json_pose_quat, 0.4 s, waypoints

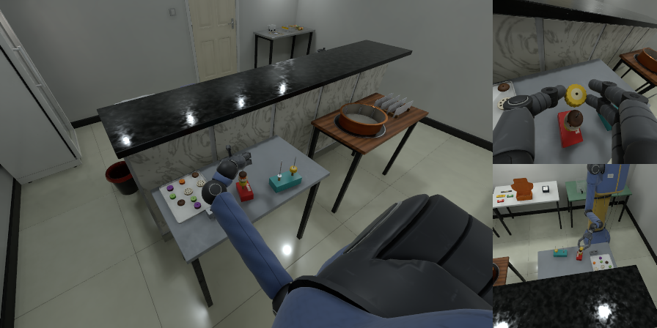R 788 -531 249, 60 -61 -51, -61 -77 19, 37, tips 0 -27 175, 15 33 178, -15 30 177. Base. Head -38 42. Camera 121 -58 956, 58 -46 -67, -62 -78 0
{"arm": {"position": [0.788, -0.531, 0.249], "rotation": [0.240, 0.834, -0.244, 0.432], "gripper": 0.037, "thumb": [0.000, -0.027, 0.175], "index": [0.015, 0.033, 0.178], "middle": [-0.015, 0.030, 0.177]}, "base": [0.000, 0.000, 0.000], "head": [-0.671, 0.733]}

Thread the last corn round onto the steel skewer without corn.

{"arm": {"position": [0.751, -0.628, 0.250], "rotation": [0.228, 0.850, -0.232, 0.415], "gripper": 0.022, "thumb": [0.000, -0.025, 0.175], "index": [0.015, 0.034, 0.178], "middle": [-0.015, 0.026, 0.177]}}
